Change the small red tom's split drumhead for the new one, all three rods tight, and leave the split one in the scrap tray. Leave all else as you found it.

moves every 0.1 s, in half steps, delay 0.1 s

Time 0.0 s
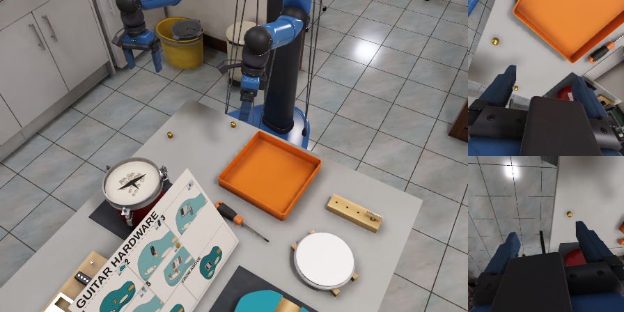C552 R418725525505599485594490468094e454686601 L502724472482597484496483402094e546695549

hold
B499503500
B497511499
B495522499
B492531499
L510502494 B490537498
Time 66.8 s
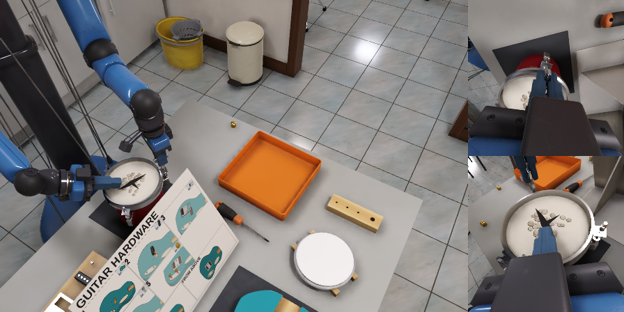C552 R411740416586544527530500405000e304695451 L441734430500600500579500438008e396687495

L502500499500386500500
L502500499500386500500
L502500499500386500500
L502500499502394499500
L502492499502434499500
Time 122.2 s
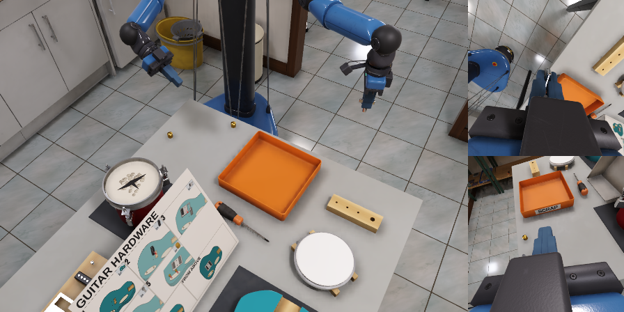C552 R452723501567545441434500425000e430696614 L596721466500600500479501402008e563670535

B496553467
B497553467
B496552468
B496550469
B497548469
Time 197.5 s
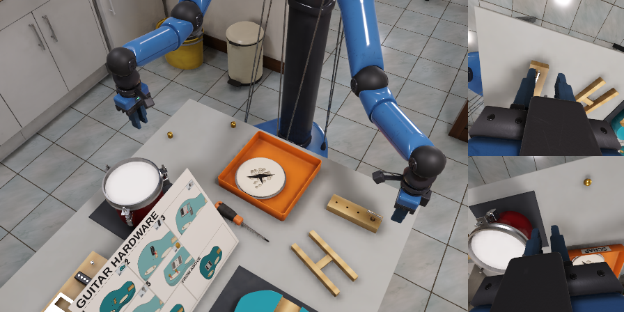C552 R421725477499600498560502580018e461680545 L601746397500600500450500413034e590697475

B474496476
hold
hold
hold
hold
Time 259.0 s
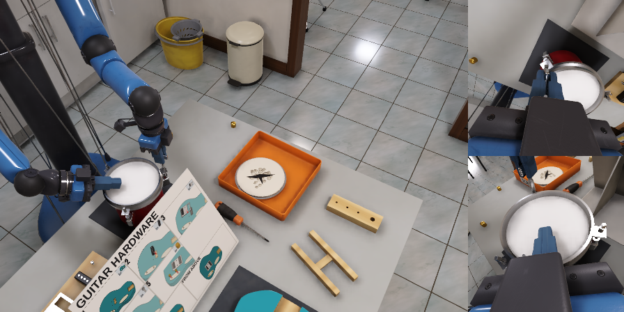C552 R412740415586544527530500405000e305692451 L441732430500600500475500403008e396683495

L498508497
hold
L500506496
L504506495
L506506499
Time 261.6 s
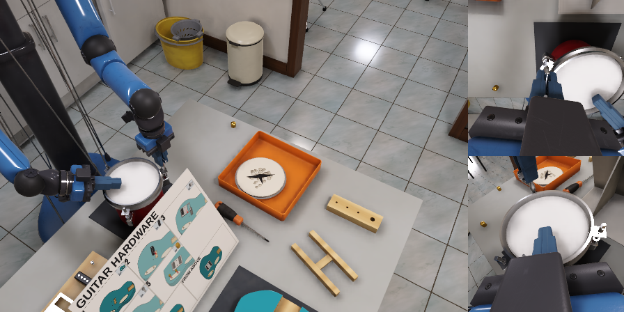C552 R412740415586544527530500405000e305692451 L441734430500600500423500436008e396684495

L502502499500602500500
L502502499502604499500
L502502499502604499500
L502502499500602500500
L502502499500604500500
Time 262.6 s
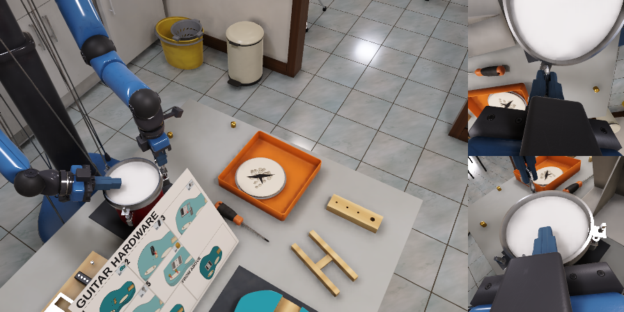C552 R412740415586543527530500405000e305692451 L441734430500600500470500595008e395684495

L502502499500604500500
L502502499500604500500
L502502499500604500500
L502500499500596500500
L502492499500560500500
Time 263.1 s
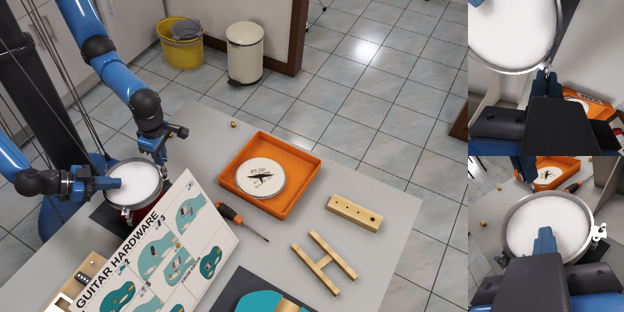C552 R412740415586543527530500405000e305692451 L441734430500600500554500584008e395684495

L502486499500514500500
L502488499500454500500
L502496499503408501500
L501500497503390501500
L501502497500388500500
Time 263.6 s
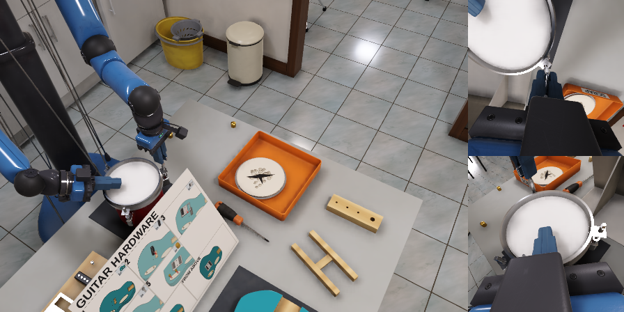C552 R412740416586544527530500405000e305692451 L441732430500600501517499599008e396683494

L501502497500388500500
L502500499500386500500
L502500499500386500500
L502502499500386500500
L501502497501386502500
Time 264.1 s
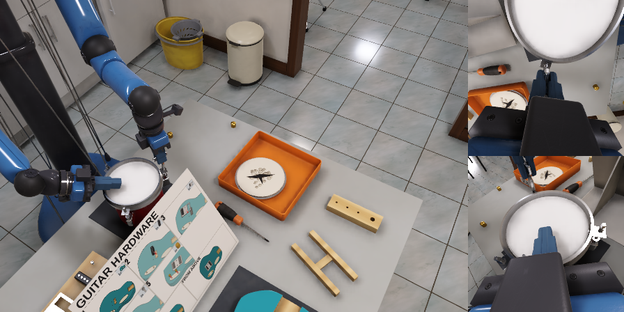C552 R412740415586544527530500405000e305692451 L441732430500600500429500570008e396684495

L501502497501386502500
L503500498502386499500
L502500499502384499500
L502500499500386500500
L502502499500386500500
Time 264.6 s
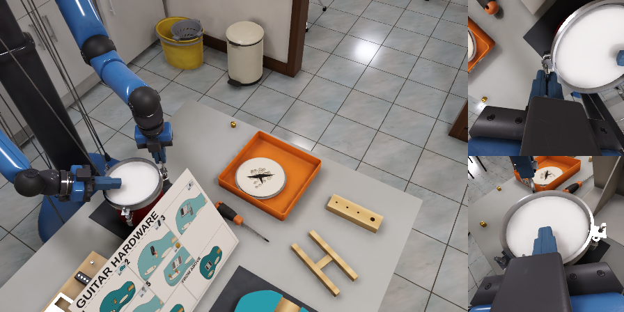C552 R412740415586543527530500405000e305692451 L441732430500600500409500459008e396683495

L502502499500386500500
L502500499500386500500
L502500499500386500500
L502502499500386500500
L502502499500386500500
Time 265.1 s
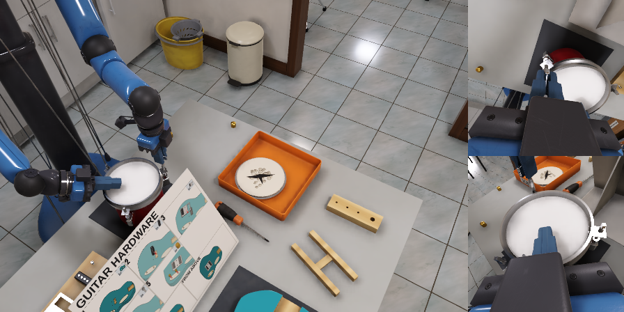C552 R412740415586544527530500405000e305692451 L441732430500600500483500401008e396683495

L502500499500386500500
L502500499500384500500
L500502500500394500500
L500506500500434500500
L502510499500476500500
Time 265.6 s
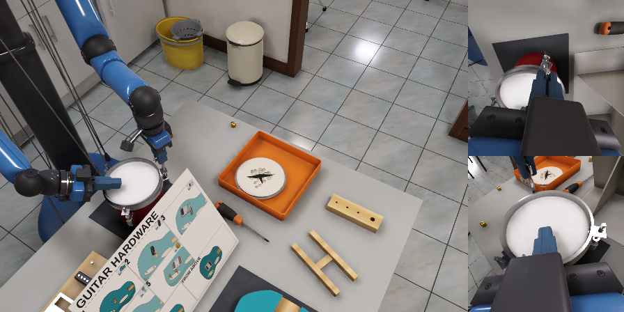C552 R412740415586543527530500405000e305692451 L441732430500600500575500434008e396684495

L502512499
L502512499
hold
hold
hold
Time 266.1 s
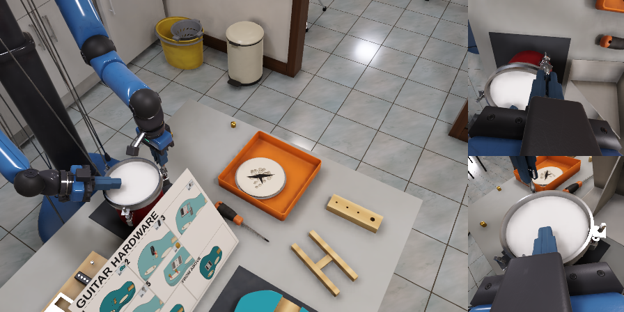C552 R412740415586543527530500405000e305692451 L441734430500600500578500437008e396684495

L502502499500548500500
L502502499500596500500
L502502499500614500500
L502502499500614500500
L502502499500614500500
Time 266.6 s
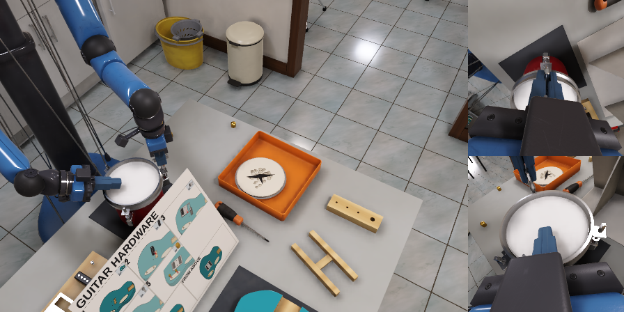C552 R412740415586543527530500405000e305692451 L441734430500600500510499400008e396684495

L502502499500614500500
L502502499502614499500
L502502499502614499500
L502502499501614502500
L502502499501614502500
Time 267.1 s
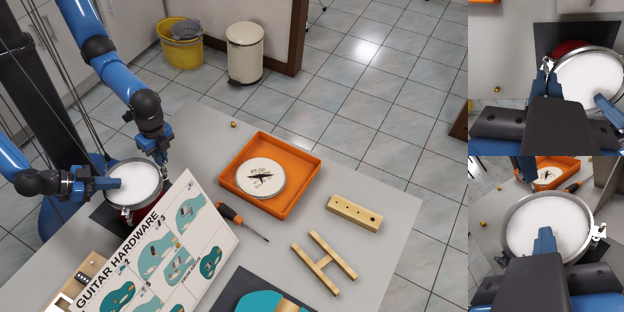C552 R412740415586543527530500405000e305692451 L441734430499600500411499454008e396684495

L502502499500616500500
L502502499499616498500
L500502500500614500500
L500502500502614499500
L500502500502614499500
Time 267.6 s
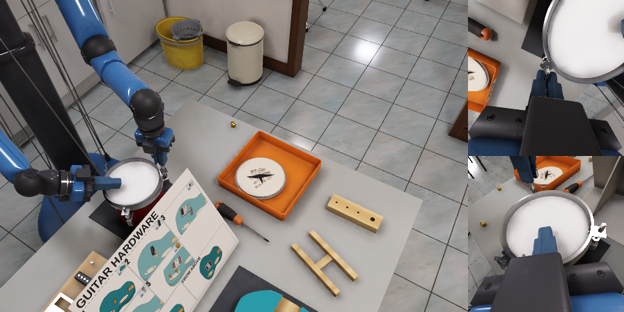C552 R412740415586543527530500405000e305692451 L441734430500600500413500549008e396684495

L500502500500614500500
L500502500500614500500
L500502500500614500500
L502502499500614500500
L502502499501616502500
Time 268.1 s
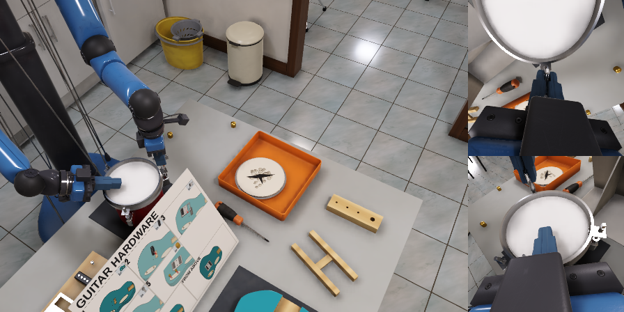C552 R412740415586543527530500405000e305692451 L441734430500600500502500600008e395684495

L502502499501616502500
L500500500500606500500
L500492500500566500500
L500486500500516500500
L502488499500456500500
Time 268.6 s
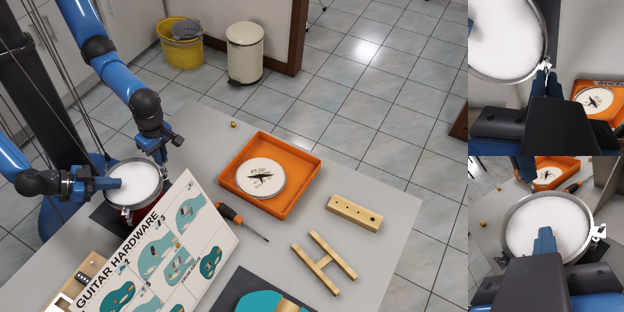C552 R412740415586543527530500405000e305692451 L441733430500600500567500574008e395684495

L502494499501408502500
L501498497501388502500
L501502497500386500500
L501502497502386499500
L501502497502386499500
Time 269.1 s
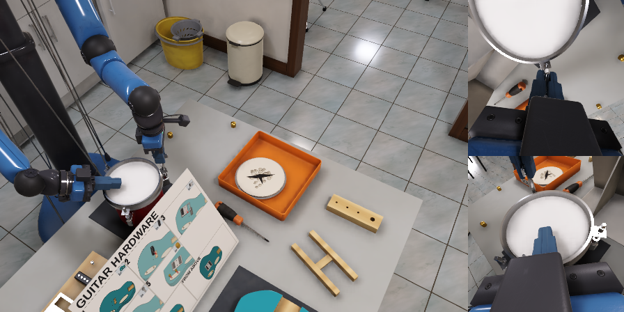C552 R412740415586544527530500405000e305692451 L441732430500600500474500597008e396684495

L502500496500386500500
L502502499500386500500
L502500499500386500500
L502500499500386500500
L503502498501386502500
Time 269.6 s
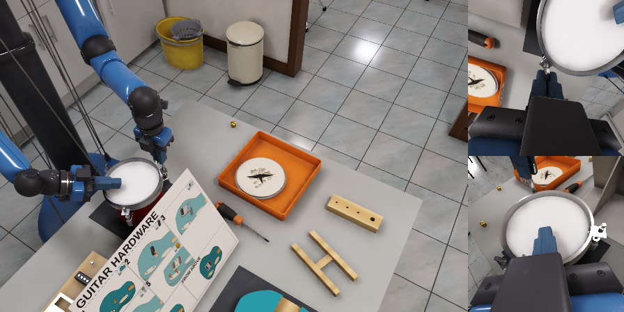C552 R412740415586544527530500405000e305692451 L441732430500600500403500523008e396684495

L503502498501386502500
L502500499500386500500
L502500499500386500500
L502502499500386500500
L502500499500386500500
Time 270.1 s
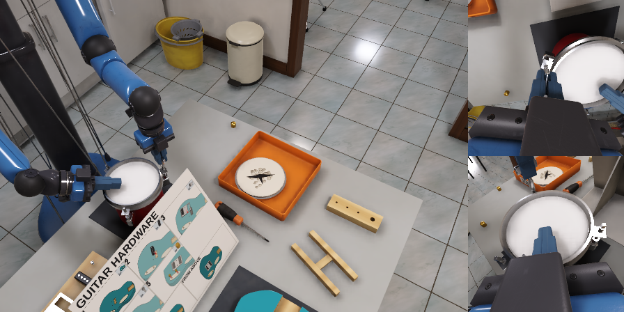C552 R412740415586543527530500405000e305692451 L441732430500600500434500424008e396683495

L502500499500386500500
L502502499501386502500
L502502499501386502500
L502500499500384500500
L500500500500386500500
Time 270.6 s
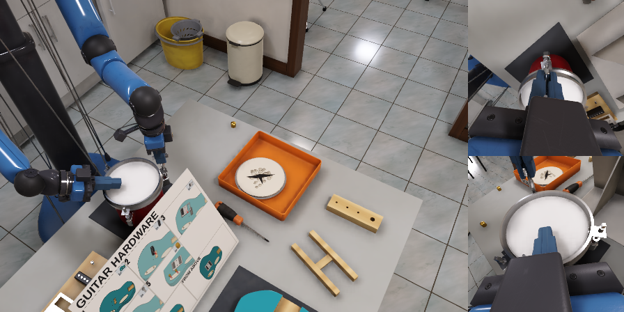C552 R412740415586543527530500405000e305692451 L441732430500600500546500411008e396683495

L500502500500394500500
L502506499502434499500
L502510499502476499500
L501512497
L502512499
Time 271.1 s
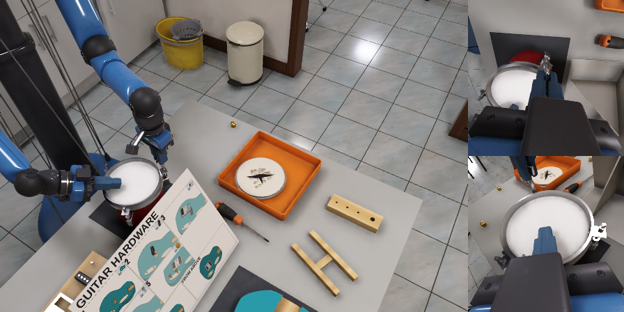C552 R411740415586543527530500405000e305692451 L441734430500600500578500437008e396684495

hold
L502502499
hold
hold
L502502499500548500500
L502502499500596500500
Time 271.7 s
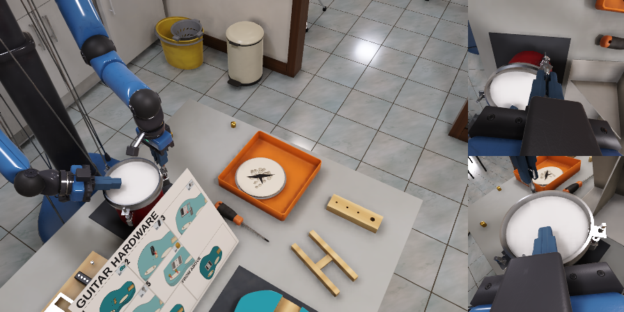C552 R412740415586543527530500405000e305692451 L441734430500600500559500420008e396684495

L502502499500612500500
L502502499501614502500
L502502499501614502500
L502502499500614500500
L502502499500616500500
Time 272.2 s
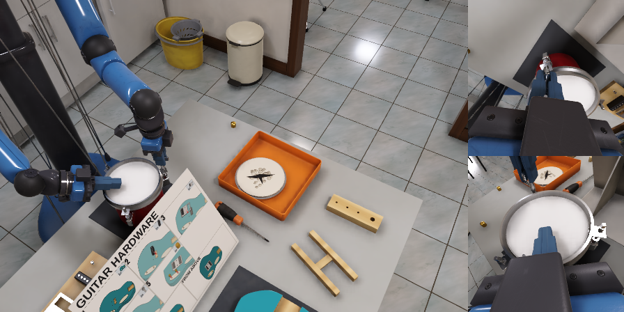C552 R412740415586543527530500405000e305692451 L441734430500600500457500410008e396684495

L502502499500616500500
L502502499500614500500
L501502497502614499500
L501502497502614499500
L502502499500614500500
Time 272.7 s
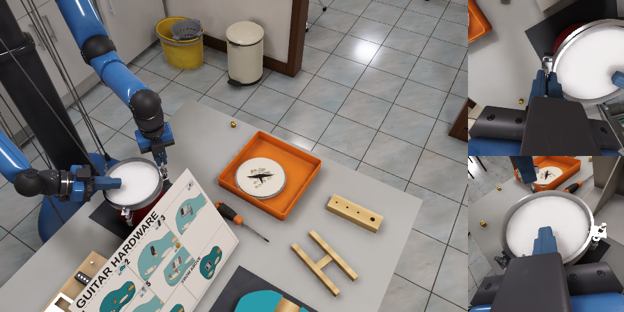C552 R412740416586544527530500405000e305692451 L441734430500600500400500496008e396683495

L502502499500614500500
L500502500500614500500
L500502500500614500500
L500502500500614500500
L500502500500614500500
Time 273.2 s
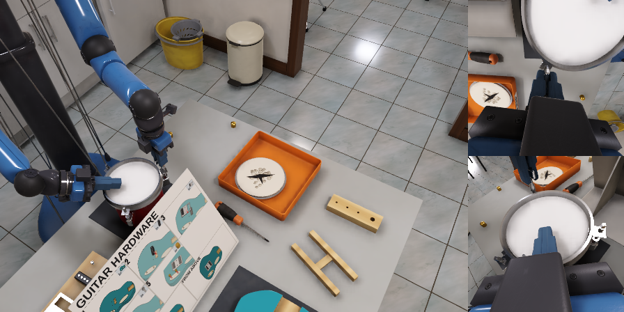C552 R412740415586543527530500405000e305692451 L441734430500600500441500580008e395684495

L500502500501616502500
L502502499501616502500
L500502500500614500500
L500502500500614500500
L502500499500606500500
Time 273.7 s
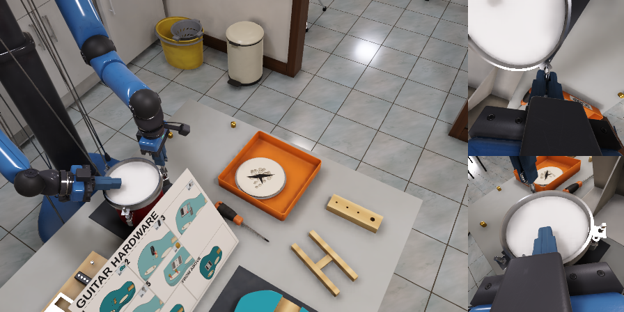C552 R412740415586543527530500405000e305692451 L441734430500600500544500590008e395684495

L502492499500566500500
L502486499500516500500
L502488499500456500500
L502494499501408502500
L501500497501390502500
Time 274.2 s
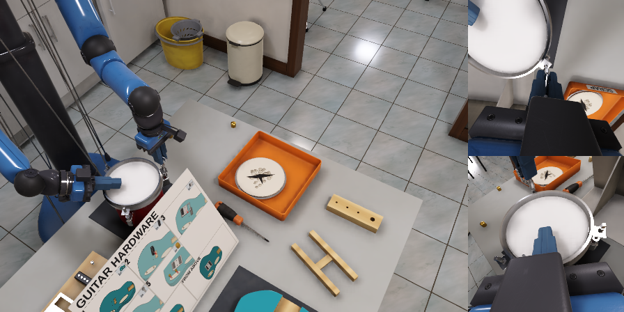C552 R412740416586543527530500405000e305692451 L441732430500600500538500592008e396684495

L501502497502386499500
L501502497502386499500
L501502497500386500500
L502500499500386500500
L502500499500384500500
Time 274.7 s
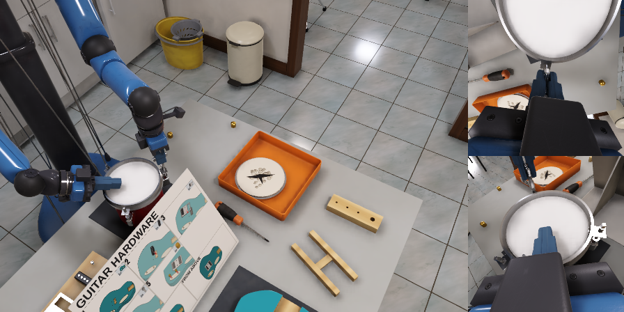C552 R412740415586543527530500405000e305692451 L441732430500600500428500570008e396684495

L502502499500386500500
L502502499501386502500
L502500499501386502500
L502500496500386500500
L502502496500386500500
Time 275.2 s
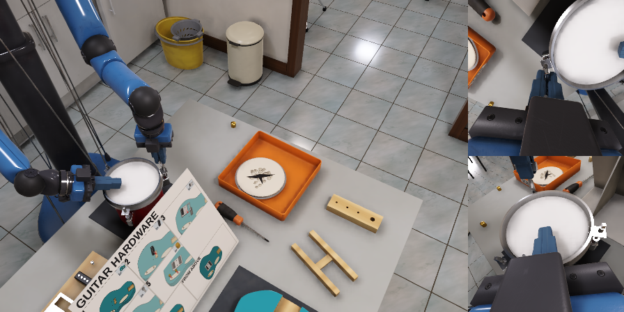C552 R412740415586544527530500405000e305692451 L441732430500600500402500479008e396683495

L502502499500386500500
L502500499500386500500
L502500499500386500500
L502500499501386502500
L502502499501386502500
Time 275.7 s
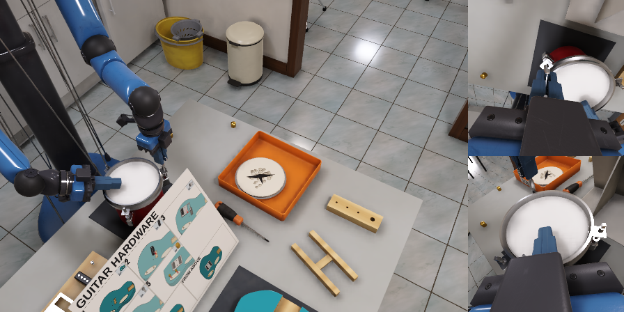C552 R412740415586544527530500405000e305692451 L441732430500600500483500401008e396683495

L502502499500386500500
L502500499500386500500
L500500500500386500500
L500502500502394499500
L500506500502434499500
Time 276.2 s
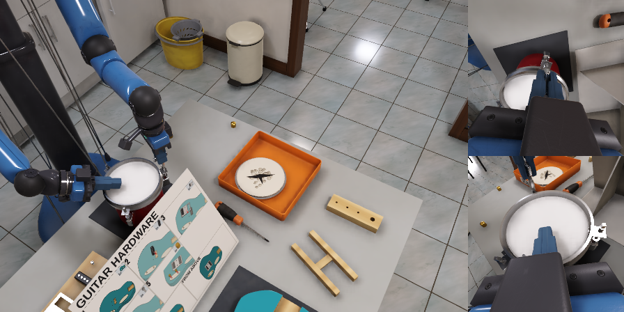C552 R412740415586544527530500405000e305692451 L441732430500600500575500434008e396684495

L502510499500476500500
L502512499
L502512499
hold
hold
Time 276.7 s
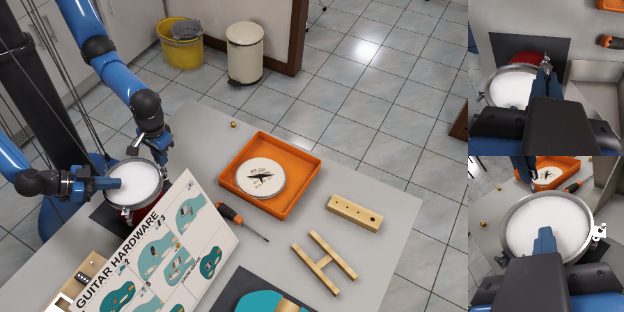C552 R412740415586543527530500405000e305692451 L441734430500600500578500437008e396684495

L502502499500548500500
L502502499500596500500
L502502499500614500500
L502502499501614502500
L502502499501614502500
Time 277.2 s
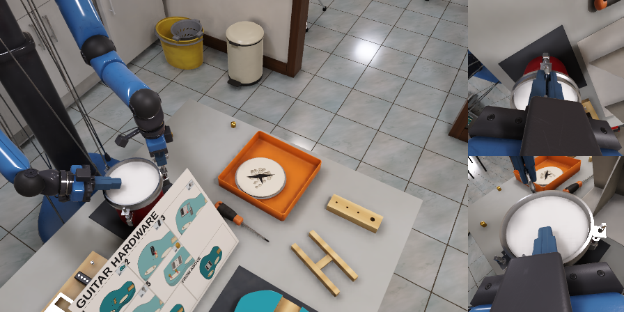C552 R412740415586543527530500405000e305692451 L441734430500600500499500400008e396684495

L502502499500614500500
L502502499500614500500
L501502497502616499500
L501502497502614499500
L502502499500614500500
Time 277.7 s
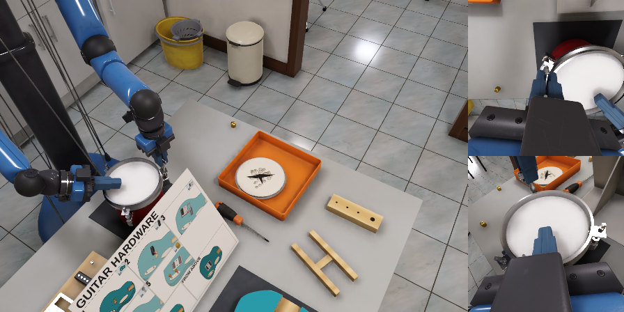C552 R412740416586543527530500405000e305692451 L441734430500600500416500445008e396683495

L502502499498614501500
L502502499500614500500
L502502499500614500500
L500502500500614500500
L500502500500614500500
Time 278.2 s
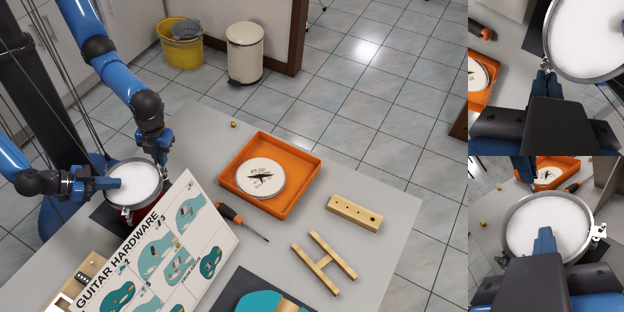C552 R412740415586543527530500405000e305692451 L441734430500600500412500548008e396684495

L500502500500616500500
L500502500500614500500
L500502500500614500500
L500502500500614500500
L500502500500614500500
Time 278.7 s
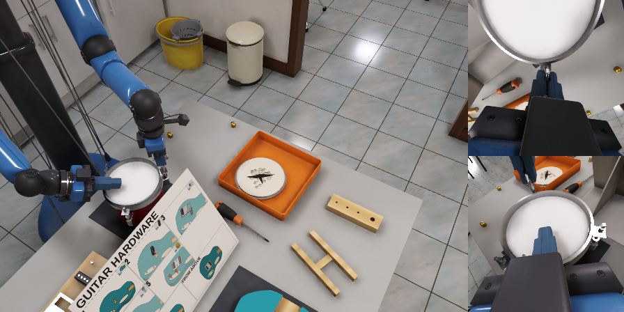C552 R412740415586543527530500405000e305692451 L441734430500600500502500600008e395684495

L502502499500614500500
L502500499500606500500
L502492499500566500500
L500486500500516500500
L500488500500456500500
